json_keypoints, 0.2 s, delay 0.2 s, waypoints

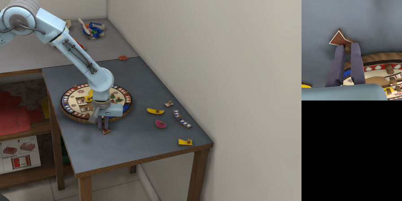R 582 -206 24, 0 -1 -100, -93 36 0, 11. Base. Camera 292 -1278 831, 35 77 -53, 92 -38 6
{"arm": {"points": [582.0, -205.6, 144.5, 596.1, -212.0, 24.5, 567.1, -200.6, 24.5]}, "base": [0.0, 0.0, 0.000]}

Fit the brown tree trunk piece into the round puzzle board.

{"arm": {"points": [585.6, -196.2, 174.5, 594.7, -200.6, 54.5, 576.1, -193.4, 54.5]}}
